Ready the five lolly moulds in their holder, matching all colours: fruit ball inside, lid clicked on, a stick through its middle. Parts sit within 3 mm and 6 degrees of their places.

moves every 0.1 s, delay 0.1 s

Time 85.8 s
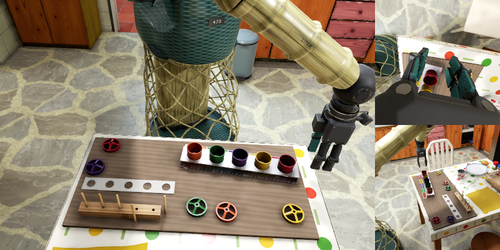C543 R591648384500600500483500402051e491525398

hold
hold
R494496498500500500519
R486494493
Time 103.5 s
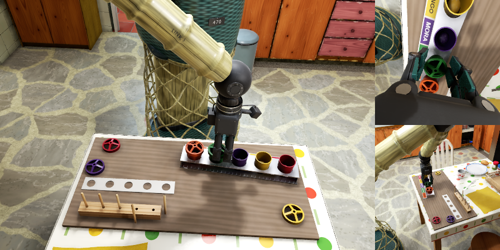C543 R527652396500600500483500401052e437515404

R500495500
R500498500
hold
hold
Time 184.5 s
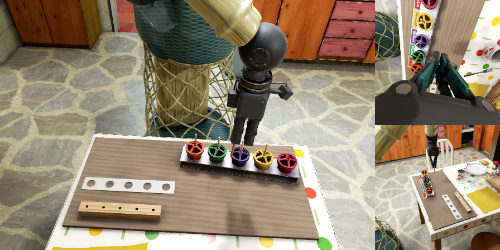C543 R541624378499600500483500402004e451495415

R554507514500500499500
R553507513
R552507513
R547509512e540509496
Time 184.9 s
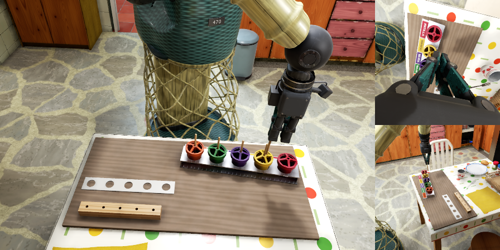C543 R564627384499600500483500402004e473497413

R540511510
R524512505
R510511502
R503506500
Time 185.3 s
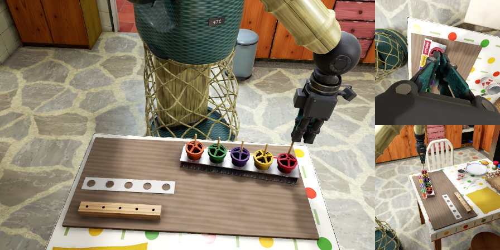C543 R576632387499600500483500402004e484501411

R500502500
R500501500
hold
hold
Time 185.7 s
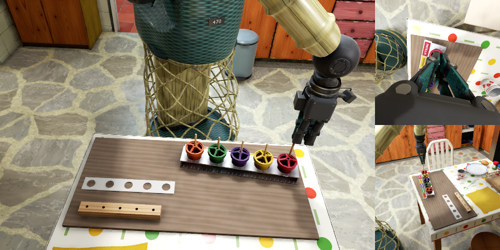C543 R576633387500600500483500402004e485501411

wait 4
R499500500
hold
hold
hold
R501502500
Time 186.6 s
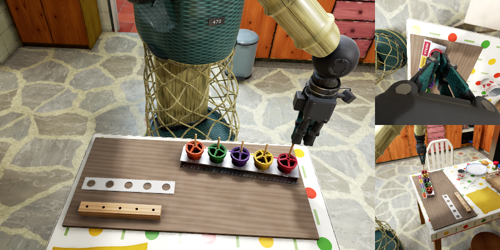C543 R576633387500600500483500402004e484501411

R501505500
R500507500
R500508500
R500513500
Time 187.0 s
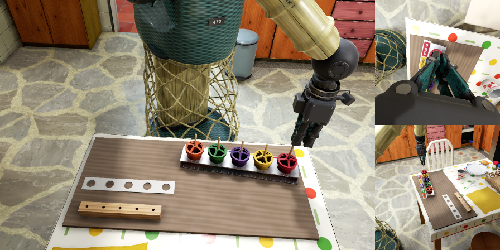C543 R576636386500600500483500402004e486503410

R500518500
R500519500
R500516500e503510494
R500510501e501508495
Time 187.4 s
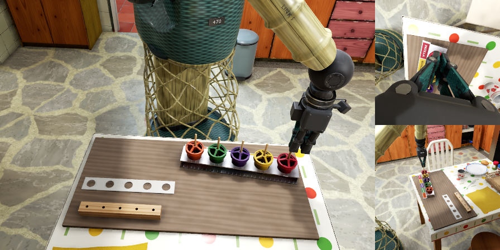C543 R576643386500600500483500402004e488506408

R500505500e501503498
Re501501500
hold
hold
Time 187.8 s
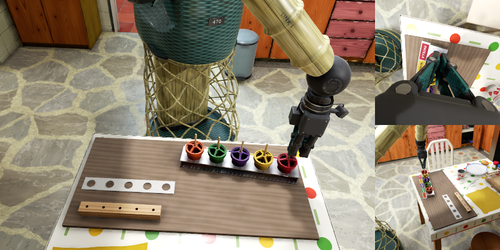C543 R576644386500600500483500401004e489507408

hold
R500501500500500500511
hold
hold
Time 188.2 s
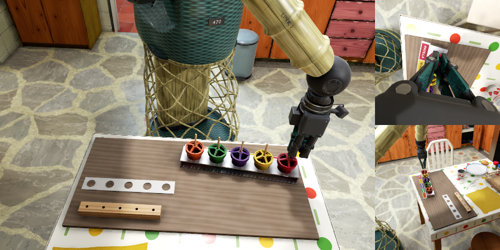C543 R576645386500600500483500401017e489507408

hold
hold
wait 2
R500492501
R500481501
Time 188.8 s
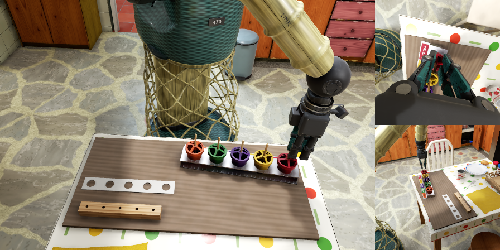C543 R576644386500600500483500401017e488507408

R499466501
R498456503500500500540
R493457508500500500540e478478512
R489465513500500500540
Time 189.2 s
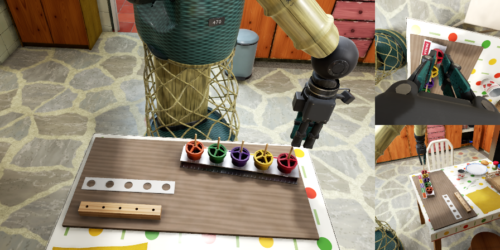C543 R575629387500600500483500402031e481498413

R489478512501500500527
R492488508
R496495504
hold
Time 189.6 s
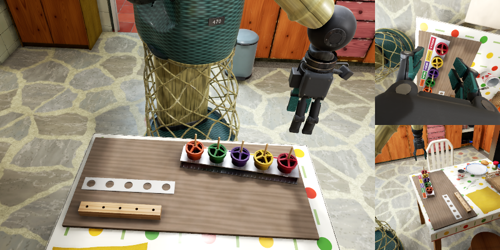C543 R571620392500600500483500402070e475493417

hold
hold
hold
hold
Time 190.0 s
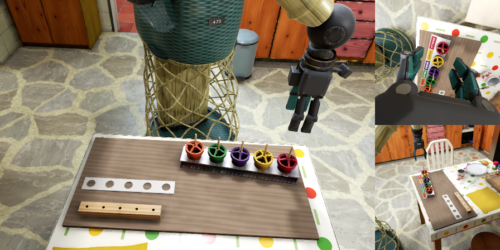C543 R571620392500600500483500402070e476493416

hold
hold
hold
hold
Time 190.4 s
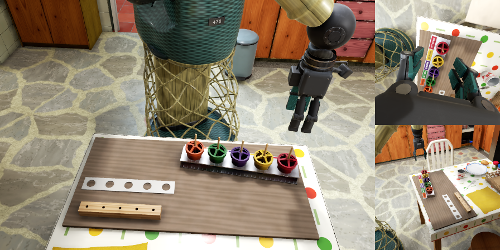C543 R571620392500600500483500402070e476493416

done
